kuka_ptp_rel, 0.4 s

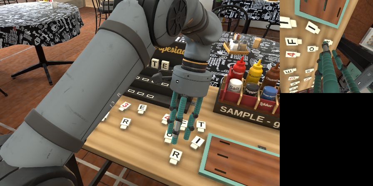R joints 29 -16 52 67 -31 93 -10, 566 -180 72, -30 1 -95, -48 -87 14, 44. Torso joints 712. Base. Camera 153 -252 511, 74 35 -58, 43 -90 1

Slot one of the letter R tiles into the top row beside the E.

PTP_REL {A1 -5.80, A2 7.51, A3 14.03, A4 -20.18, A5 -13.95, A6 22.34, A7 -13.21}
